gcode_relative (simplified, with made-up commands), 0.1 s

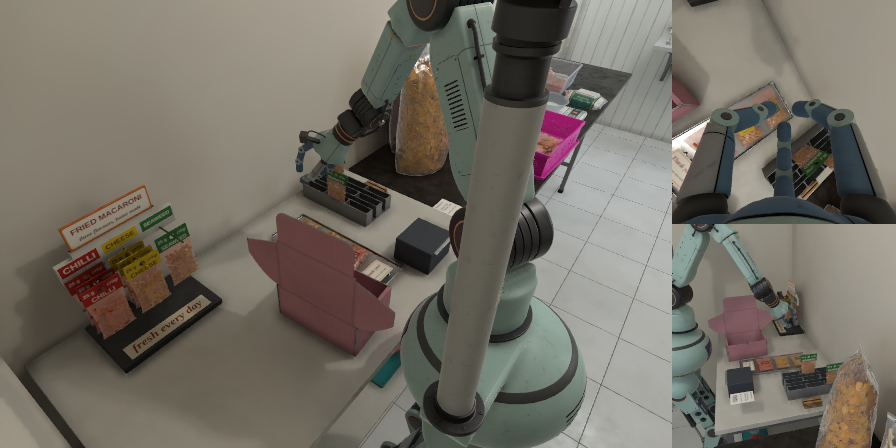R 517 -105 235, 55 27 -79, 54 -84 8, 22, tips 0 -19 146, 16 10 146, -16 9 147. Base. Camera -147 589 837, 49 -61 -62, -77 -64 1

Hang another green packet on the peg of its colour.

G91 G1 X-2.7 Y-21.8 Z-5.5 A0.2 B0.3 C-3.9 S22.3
